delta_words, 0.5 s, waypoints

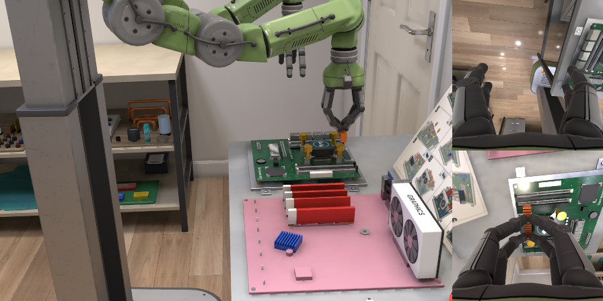R 255 467 1186, 1 100 -2, -100 2 6, 0, tips 18 -6 146, 18 8 147, -18 9 147, -18 -8 147. L 174 420 1534, 0 100 0, 6 0 -100, 126, tips 18 74 147, 18 -74 147, -18 -74 147, -18 74 147. Base. Camera 588, -2 41 91, 100 4 0

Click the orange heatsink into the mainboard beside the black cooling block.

R right 22 down 50 away 42 tipaway 1 ccw 3t500521487i500468479m500469480r500533478 L right 0 tipaway 0 B500500500
